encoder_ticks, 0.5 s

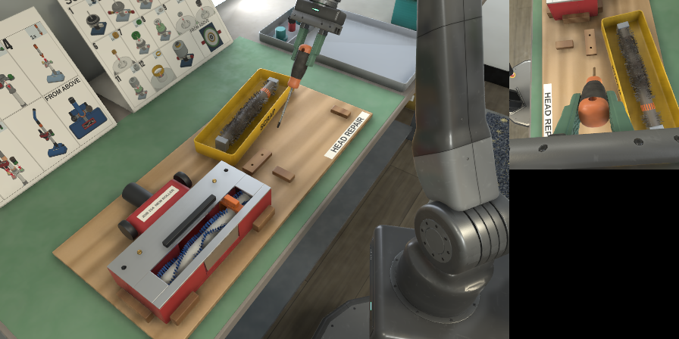R joints 58 39 61 29 98 58, 370 -409 1059, 26 50 -83, 89 -45 0, 31. Torso joints 444. Base. Camera 306 434 1600, 15 -66 -74, -98 -19 -3
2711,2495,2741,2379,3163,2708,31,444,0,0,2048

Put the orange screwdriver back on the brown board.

2712,2525,2774,2382,3111,2681,22,444,0,0,2048
